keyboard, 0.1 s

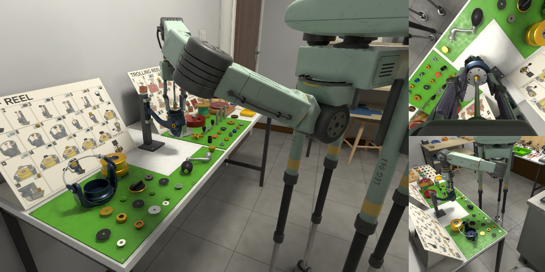R -103 243 820, 0 100 0, -95 0 -32, 41. Base. Camera 431, 0 41 91, 100 -1 0

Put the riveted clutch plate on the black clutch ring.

> f1 z10
